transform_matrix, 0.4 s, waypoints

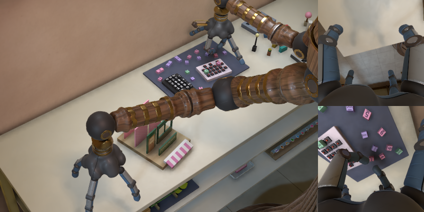R 552 -575 46, 0 0 -100, -35 -94 0, 21, tips 0 -21 163, 146 0 158, 0 20 163, -146 0 158. L 630 358 157, 0 0 -100, 0 -100 0, 195, tips 0 110 179, 110 0 179, 0 -110 179, -110 0 179. Base. Camera 151 1156 1469, 25 -65 -72, -92 -39 3
right matrix: 0.938 -0.348 -0.003 0.552 -0.348 -0.938 -0.001 -0.575 -0.003 0.002 -1.000 0.046; gripper: 0.021; thumb: 0.000 -0.021 0.163; index: 0.146 0.000 0.158; middle: 0.000 0.020 0.163; ring: -0.146 0.000 0.158
left matrix: 1.000 0.000 -0.002 0.630 0.000 -1.000 0.002 0.358 -0.002 -0.002 -1.000 0.157; gripper: 0.195; thumb: 0.000 0.110 0.179; index: 0.110 0.000 0.179; middle: 0.000 -0.110 0.179; ring: -0.110 0.000 0.179
base: 0.000 0.000 0.000

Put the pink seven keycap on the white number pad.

right matrix: 0.958 -0.286 -0.004 0.551 -0.286 -0.958 0.001 -0.580 -0.004 0.000 -1.000 0.046; index: 0.145 0.000 0.158; middle: 0.000 0.019 0.163; ring: -0.146 0.000 0.157
left matrix: 1.000 0.000 -0.001 0.630 0.000 -1.000 0.002 0.358 -0.001 -0.002 -1.000 0.157
